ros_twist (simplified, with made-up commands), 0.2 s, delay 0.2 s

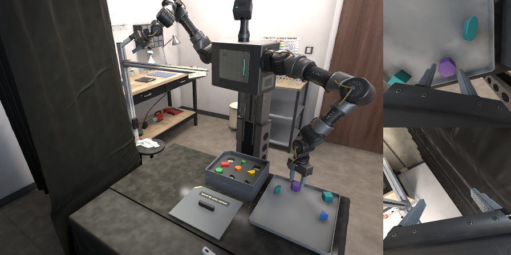R 528 -471 657, 60 -62 -50, 80 44 41, 110. L 217 494 50, 0 0 -100, -27 -96 0, 52. Base. Camera 1201 874 815, -58 -69 -43, -75 66 -4

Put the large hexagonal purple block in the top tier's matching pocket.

right_twist: {linear: {x: 0.000, y: 0.000, z: 0.000}, angular: {x: 0.00, y: 0.00, z: 0.00}}
right_gripper: {position: 0.110}
left_twist: {linear: {x: 0.001, y: -0.001, z: -0.005}, angular: {x: 0.00, y: 0.00, z: 0.00}}
left_gripper: {position: 0.052}
cmd_vel: {linear: {x: 0.000, y: 0.000}, angular: {z: 0.00}}
